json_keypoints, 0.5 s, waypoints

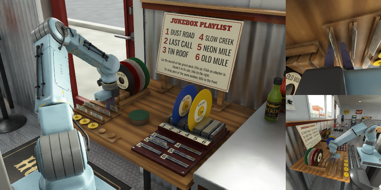R 519 315 34, 0 -1 -100, -100 0 0, 16. Base. Camera -249 -561 647, 67 60 -44, 65 -76 -3
{"arm": {"points": [519.2, 316.4, 153.8, 537.4, 315.5, 33.8, 501.4, 315.5, 33.7]}, "base": [0.0, 0.0, 0.000]}

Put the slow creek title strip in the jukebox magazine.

{"arm": {"points": [519.1, 316.9, 154.0, 529.5, 315.4, 34.0, 509.5, 315.4, 34.0]}, "base": [0.0, -0.1, 0.000]}
